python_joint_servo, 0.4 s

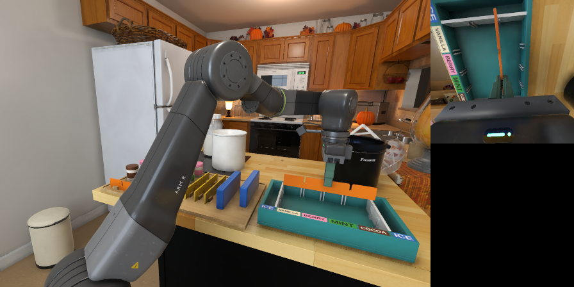R joints -1 41 50 0 89 60, 666 -55 101, 0 0 -100, 86 52 0, 3. Torso joints 357. Base. Camera 66 -331 337, 56 80 -22, 82 -57 2
arm.servo_j([-0.016, 0.715, 0.871, 0.002, 1.556, 1.043])
arm.gripper.move(0.003)
torso.move(0.357)
base.move(0.000, 0.000, 0.000)

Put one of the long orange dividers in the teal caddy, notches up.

arm.servo_j([-0.016, 0.720, 0.890, 0.002, 1.532, 1.043])
arm.gripper.move(0.000)
